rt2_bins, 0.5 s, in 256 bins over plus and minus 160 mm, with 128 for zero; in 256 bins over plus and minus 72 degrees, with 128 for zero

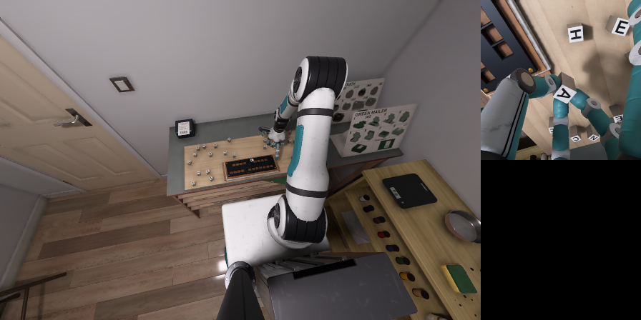R 551 -136 921, 0 0 -100, 20 -98 1, 13, tips 0 -14 146, 95 -31 142, 10 14 147, -8 10 145, -95 -31 143. Base. Head -10 60. Camera 9 174 1748, 49 -9 -87, -17 -98 0

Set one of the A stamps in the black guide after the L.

0 89 206 127 128 128 206 254 128 128 128 126 128 129 128 128 128 128 128 128 128 128 128 128 128 128 128 128
